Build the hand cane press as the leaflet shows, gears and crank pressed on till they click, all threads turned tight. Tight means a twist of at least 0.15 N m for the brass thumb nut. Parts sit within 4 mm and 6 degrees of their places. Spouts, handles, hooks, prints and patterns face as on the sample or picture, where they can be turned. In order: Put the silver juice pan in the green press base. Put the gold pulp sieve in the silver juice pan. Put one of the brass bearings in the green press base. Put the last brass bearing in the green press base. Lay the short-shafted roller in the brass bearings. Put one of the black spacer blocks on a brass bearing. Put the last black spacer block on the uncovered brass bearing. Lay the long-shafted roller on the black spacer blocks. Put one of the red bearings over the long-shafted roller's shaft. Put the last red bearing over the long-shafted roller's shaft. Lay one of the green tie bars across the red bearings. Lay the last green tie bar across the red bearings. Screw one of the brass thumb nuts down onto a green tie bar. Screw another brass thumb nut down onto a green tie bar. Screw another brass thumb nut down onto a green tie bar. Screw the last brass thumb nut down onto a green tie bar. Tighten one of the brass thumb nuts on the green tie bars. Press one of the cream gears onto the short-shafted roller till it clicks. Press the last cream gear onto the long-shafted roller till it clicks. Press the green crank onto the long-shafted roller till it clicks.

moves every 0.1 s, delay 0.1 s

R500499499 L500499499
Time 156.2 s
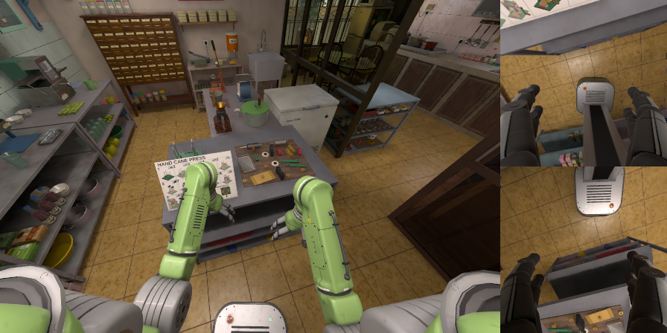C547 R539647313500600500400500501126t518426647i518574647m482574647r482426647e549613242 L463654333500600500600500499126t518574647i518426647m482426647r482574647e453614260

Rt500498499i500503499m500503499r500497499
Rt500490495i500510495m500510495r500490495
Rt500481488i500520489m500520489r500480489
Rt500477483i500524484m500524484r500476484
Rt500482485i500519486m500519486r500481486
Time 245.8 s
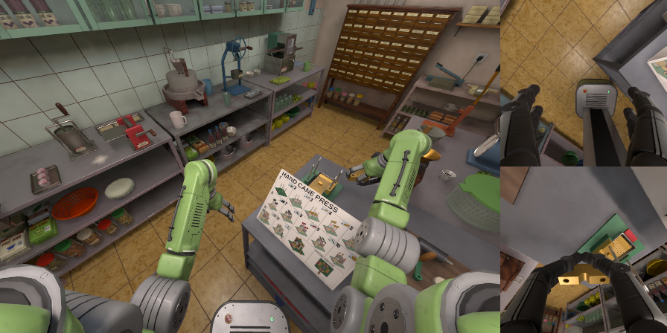C547 R615634367500597526400500500000t518491646i518504646m482548647r482454647e576597286 L463651332500600500600500499126t518574647i518426647m482426647r482574647e452610259

R460496543501471501500t500502499e498487533 Le500499501
R461497543501471500500
R463498540501472500500
R466498535501475500500
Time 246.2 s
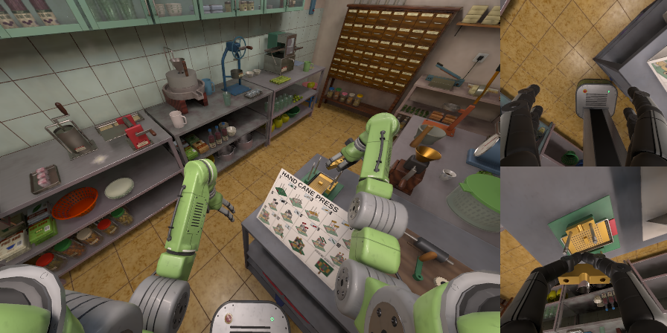C547 R598633386488597523410499457000t518491646i518504646m482548647r482454647e575591300 L463651332500600500600500499126t518574647i518426647m482426647r482574647e452610259

R472498528502480500500
R478498522502485500500
R486499514501490500500
R492498507501494500500
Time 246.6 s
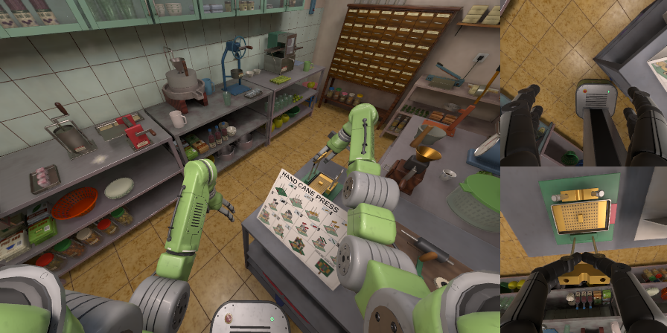C547 R587633398482596520425499434000t518491646i518504646m482548647r482454647e573584312 L463651332500600500600500499126t518574647i518426647m482426647r482574647e452610258

R496498502
hold
hold
hold
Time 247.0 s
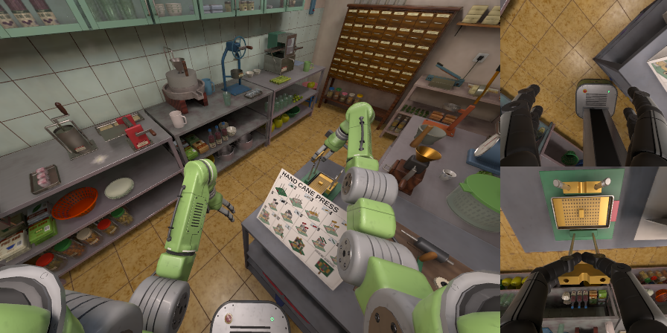C547 R585633399481596519427500431000t518491646i518504646m482548647r482454647e573582314 L463651332500600500600500499126t518574647i518426647m482426647r482574647e452610258

hold
hold
hold
hold
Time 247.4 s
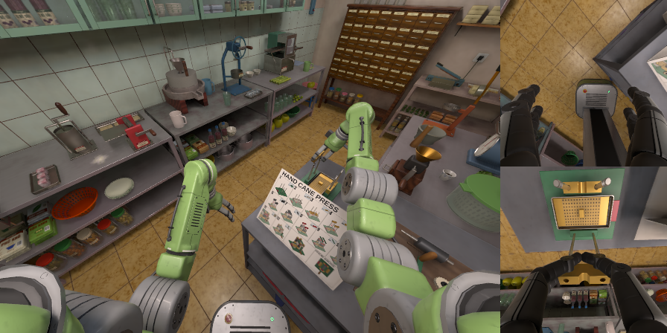C547 R585633399481596519427500431000t518491646i518504646m482548647r482454647e573582314 L463651332500600500600500499126t518574647i518426647m482426647r482574647e452610259

hold
hold
hold
hold
hold
hold
Ri500496498
hold
hold
Rt500502499
hold
hold
hold
hold
hold
hold
hold
hold
hold
hold
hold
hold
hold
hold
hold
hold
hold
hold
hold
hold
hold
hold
Ri500497499
hold
hold
hold
hold
hold
hold
hold
hold
Ri500496498
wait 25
R501497496499500499500
R502497494
R502498494499500499500
R501501495499500499500
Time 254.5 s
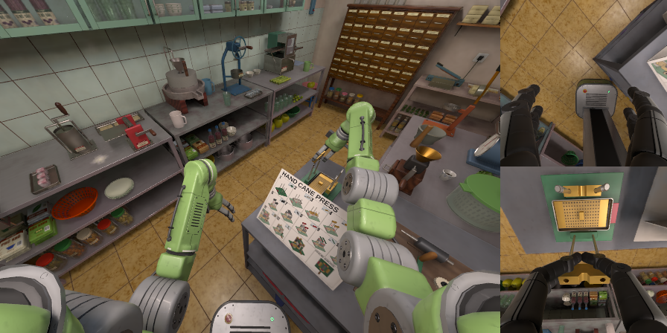C547 R586633398482597518427500431000t518491646i518504646m482548647r482454647e573582314 L463651332500600500600500499126t518574647i518426647m482426647r482574647e452610258

R500503497
R499504498
R499503498
R499502498i500497499
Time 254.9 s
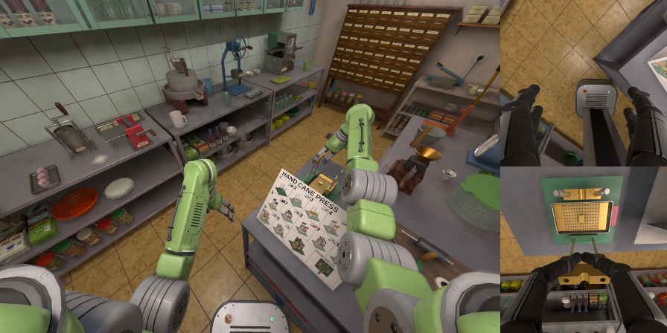C547 R587635398483597517427500431000t518491646i518504646m482547647r482454647e573583314 L463651332500600500600500499126t518574647i518426647m482426647r482574647e452610259

R499501498
R499500499
R499499499
hold
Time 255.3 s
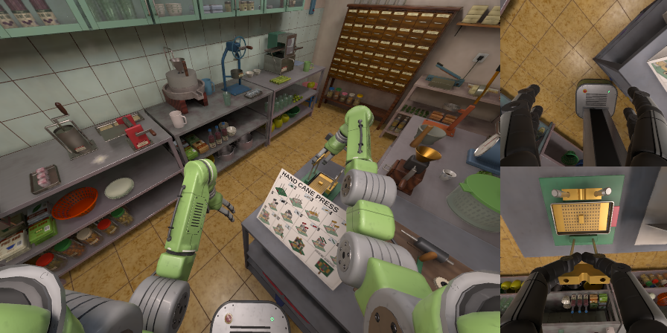C547 R587637398483597517427500431000t518491646i518504646m482547647r482454647e573584313 L463651332500600500600500499126t518574647i518426647m482426647r482574647e452610259

R499498498
hold
hold
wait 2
Ri500496498
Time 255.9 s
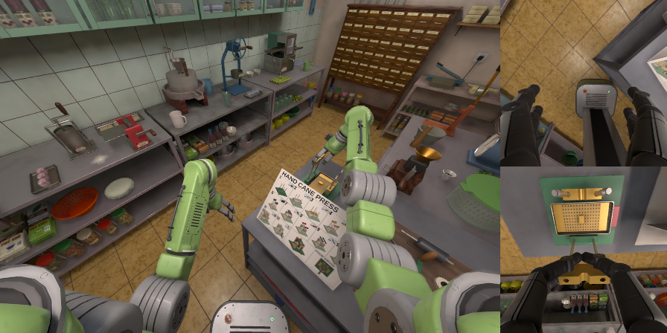C547 R587637398483597517427500431000t518491646i518504646m482548647r482454647e573584313 L463651332500600500600500499126t518574647i518426647m482426647r482574647e452610259

R499499498
R499502498
R499507498
R499513498
R499517498
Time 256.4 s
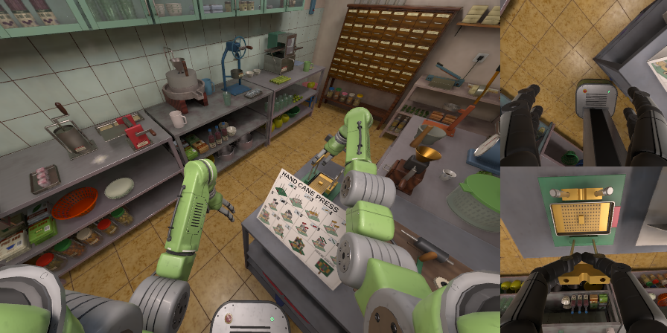C547 R587639398483597517427500431000t518491646i518504646m482547647r482454647e573585313 L463651332500600500600500499126t518574647i518426647m482426647r482574647e452610259

R499518499501500500500
R499518499
R499519498501500501500
R499519498
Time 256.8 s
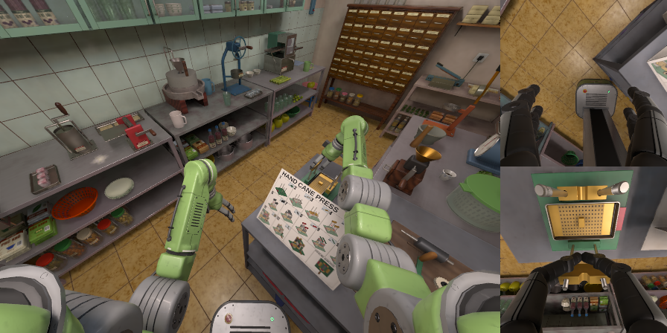C547 R587647398483597518427500431000t518491646i518504646m482548647r482454647e572589313 L463651332500600500600500499126t518574647i518426647m482426647r482574647e452610258

R500519498
R500519498502500500500
R499520498
R499521498
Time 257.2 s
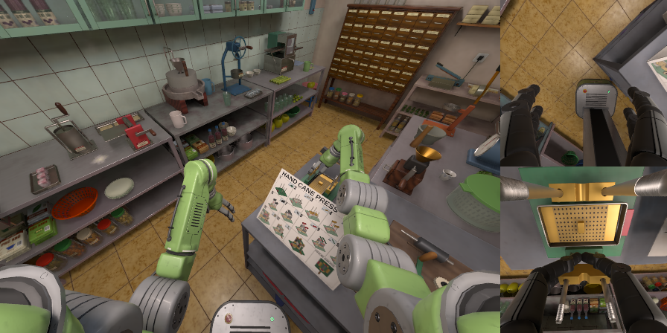C547 R587656398482597519427500431000t518491646i518504646m482547647r482454647e573594312 L463651332500600500600500499126t518574647i518426647m482426647r482574647e452610258

R499517499
R499514498500500500500
R499508498
R499505498
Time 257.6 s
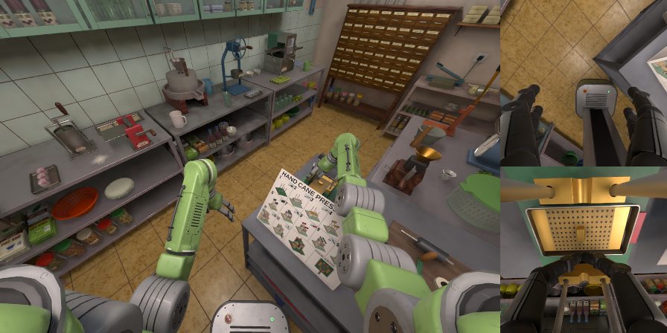C547 R587665398482597519427500431000t518491646i518504646m482547647r482454647e573597313 L463651332500600500600500499126t518574647i518426647m482426647r482574647e452610258

hold
hold
hold
hold
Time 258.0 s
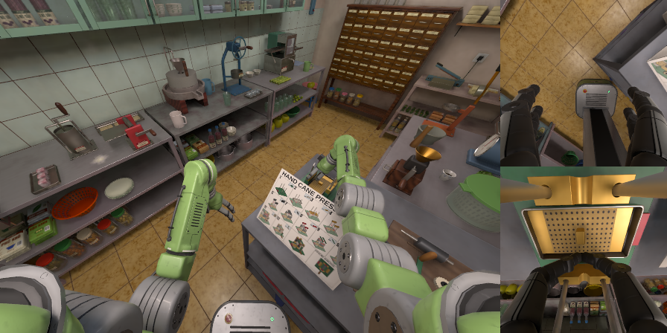C547 R587667398482596519427500431000t518491646i518504646m482548647r482454647e573597313 L463651332500600500600500499126t518574647i518426647m482426647r482574647e452610259

hold
hold
hold
R500499498
hold
hold
R499499498
hold
hold
hold
Ri500497499
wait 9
Ri500496498
hold
hold
hold
Rt500501499i500497499
Rt500490502i500510502m500497500r500502500
Rt500469503i500534504m500502500r500497500
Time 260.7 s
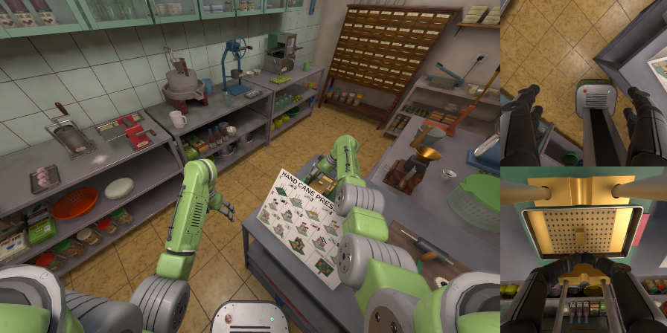C547 R587667398482596519427500431000t518490646i518504646m482548647r482454647e573597313 L463651332500600500600500499126t518574647i518426647m482426647r482574647e452610259

Rt500459501i500549501m500506500r500493500
Rt500467498i500540498m500506500r500493500
hold
Rt500494499
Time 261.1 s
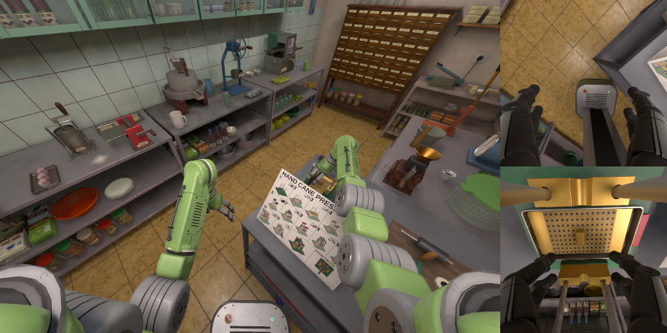C547 R587667397482596519427500431086t518448647i518550648m482553647r482448647e573597313 L463651332500600500600500499126t518574647i518426647m482426647r482574647e452610259

Rt500499500i500502499
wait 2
Rt500501500
R499496498
R499493498
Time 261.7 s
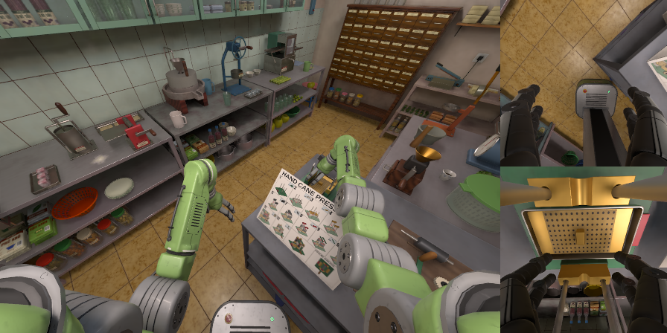C547 R587667397482596519427500431092t518446647i518554646m482554647r482446647e573597313 L463651332500600500600500499126t518574647i518426647m482426647r482574647e452610259

R499489498
R499485499
R499478499
R499470499
